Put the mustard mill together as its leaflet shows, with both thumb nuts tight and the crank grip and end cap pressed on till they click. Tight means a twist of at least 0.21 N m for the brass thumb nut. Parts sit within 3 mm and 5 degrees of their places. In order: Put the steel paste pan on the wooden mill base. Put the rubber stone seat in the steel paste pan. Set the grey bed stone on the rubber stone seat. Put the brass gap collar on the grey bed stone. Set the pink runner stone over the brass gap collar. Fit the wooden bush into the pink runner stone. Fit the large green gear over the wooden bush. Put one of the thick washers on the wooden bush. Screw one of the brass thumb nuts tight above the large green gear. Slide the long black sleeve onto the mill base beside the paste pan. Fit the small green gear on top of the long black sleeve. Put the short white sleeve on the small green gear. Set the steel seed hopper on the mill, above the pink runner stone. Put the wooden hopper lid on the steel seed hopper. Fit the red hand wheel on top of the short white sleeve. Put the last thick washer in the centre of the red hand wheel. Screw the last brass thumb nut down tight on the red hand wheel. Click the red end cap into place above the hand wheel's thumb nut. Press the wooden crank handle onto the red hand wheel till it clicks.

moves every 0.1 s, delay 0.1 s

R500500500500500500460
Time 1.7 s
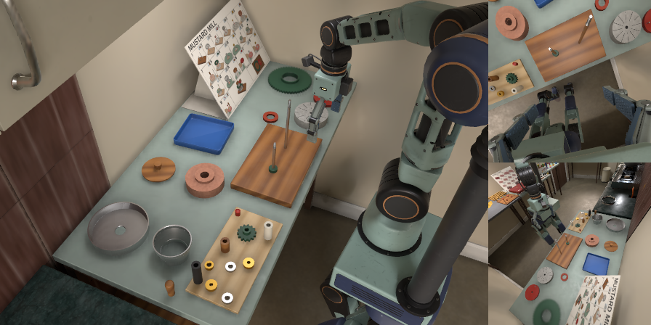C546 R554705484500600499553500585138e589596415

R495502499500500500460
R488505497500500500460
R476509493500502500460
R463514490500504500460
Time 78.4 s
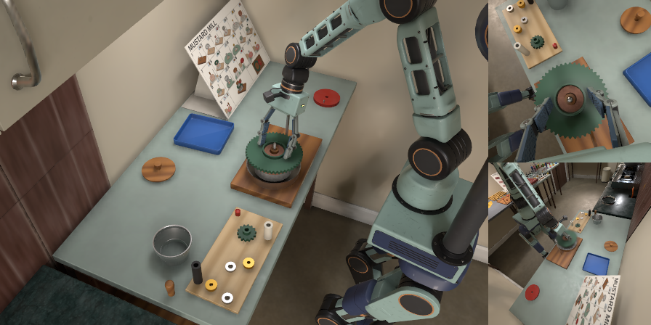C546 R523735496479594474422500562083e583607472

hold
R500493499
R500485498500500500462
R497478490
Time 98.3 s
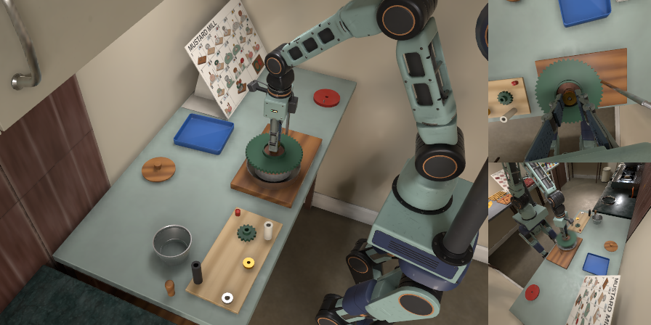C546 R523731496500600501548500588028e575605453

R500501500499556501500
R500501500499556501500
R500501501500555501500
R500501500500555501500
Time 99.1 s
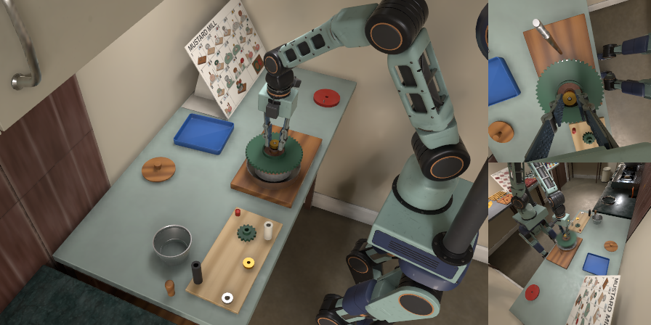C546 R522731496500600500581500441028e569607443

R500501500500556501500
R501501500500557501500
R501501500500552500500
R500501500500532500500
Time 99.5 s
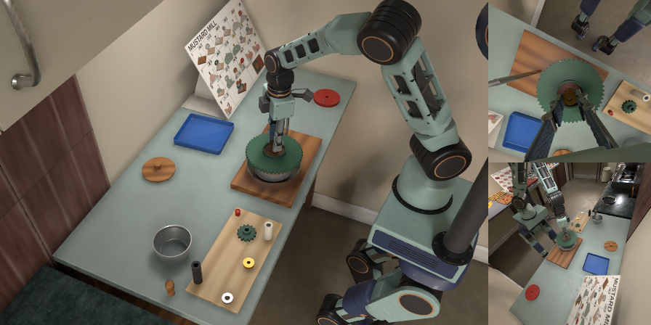C546 R522731496500600500511500401028e564610438

hold
R500501500500502500500
hold
R500501500500500500511
hold
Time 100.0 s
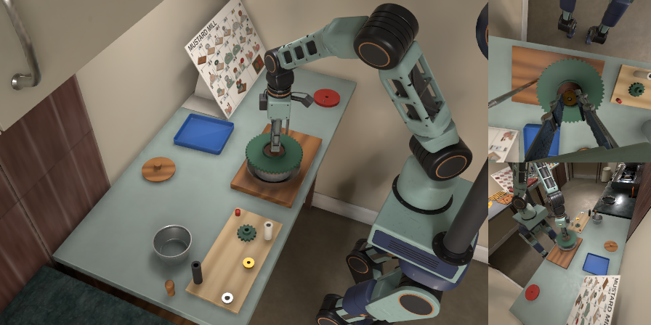C546 R522731496500600500500500400028e564610437

hold
hold
R501500501500496500500
R500500500500477500500
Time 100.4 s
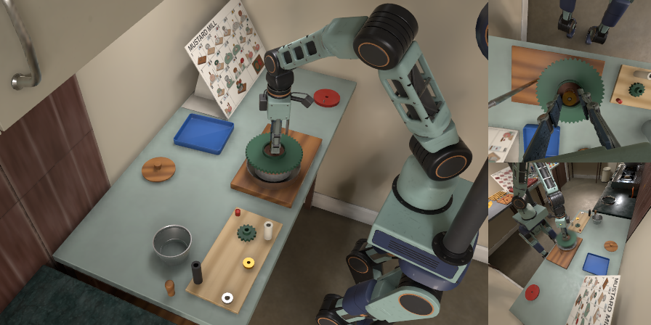C546 R522731496500600500501500400040e564610437

R500500500500457500500
R500499500500448500500
R500499500501446500500e509496511
R500499500501446500500
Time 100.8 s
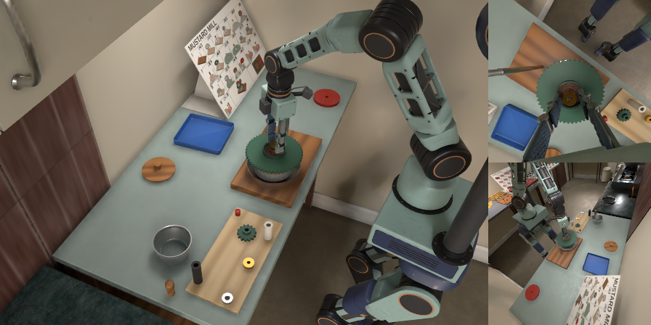C546 R523731496500600500561500421039e568608442

R500500500500446499500
R500500501500446499500
R500500500500446500500
R500500499500446500500
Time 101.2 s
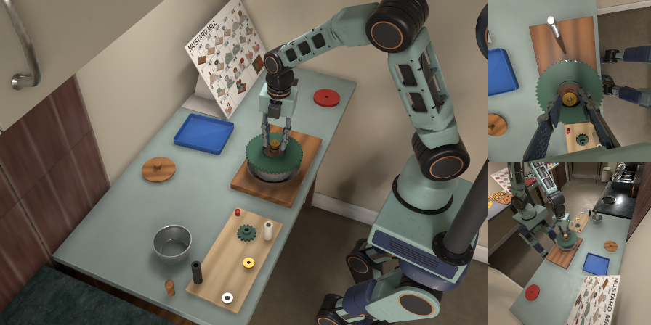C546 R523731496500600500598500480039e571606446

R500499500500446500500
R500500500500446500500
R500500500500446500500
R500500500500446500500
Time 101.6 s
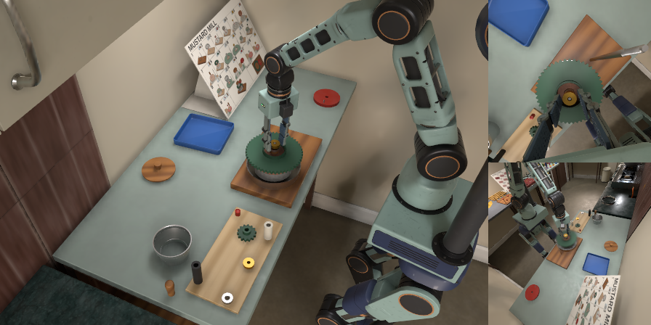C546 R523731496500600500575500566039e575605452

R500500500501446500500
R500500500501447500500
R500500500500446500500
R500500501500446500500
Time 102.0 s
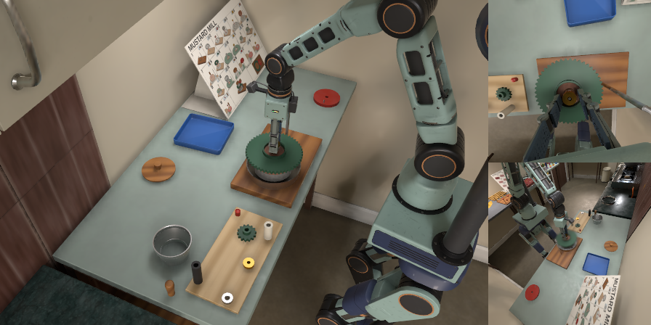C546 R523731496499600500503500600039e578604456

R500500500500445499500e503500505
R500499500501447499500
R499500500501446500500
R500500500500446500500
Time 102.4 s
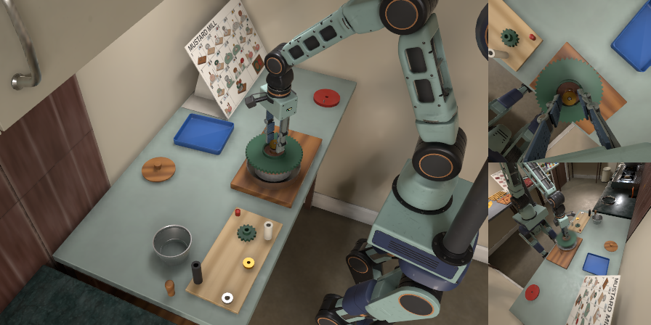C546 R522731496500600500428500570039e579604459

R500500500500450500500
R500500500500466500500
R500500500500486500461
R500500500500496500500
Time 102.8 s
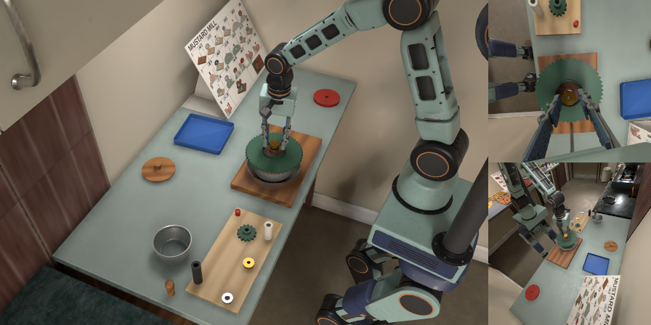C546 R523731496500600500401500516040e581604462

hold
hold
hold
hold
